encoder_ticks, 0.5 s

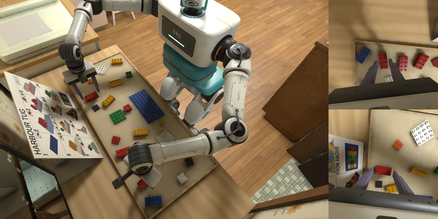R joints 99 32 -103 80 -82 83 -38, 540 -184 54, 0 0 -100, -100 9 0, 73. L joints 79 41 -69 67 -103 99 -146, 573 324 53, 0 0 -100, 17 -98 0, 41. Torso joints 265. Base. Camera 638 489 816, -36 -40 -84, -77 64 2
3170,2409,875,2958,1120,2992,1618,73,2946,2510,1261,2815,877,3175,389,41,265,0,0,2048

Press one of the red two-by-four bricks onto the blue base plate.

3170,2407,875,2956,1121,2993,1619,73,2936,2509,1258,2813,874,3162,389,41,265,0,0,2048
